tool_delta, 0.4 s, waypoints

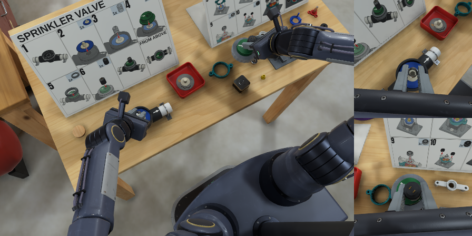R 236 839 547, -40 76 51, 79 0 62, 27. L -114 840 304, 21 79 58, 94 0 -35, 17. Base. Camera 936, 0 94 33, 100 0 0

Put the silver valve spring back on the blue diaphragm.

R500500500500500500473 L494500508500500499483 B500501500
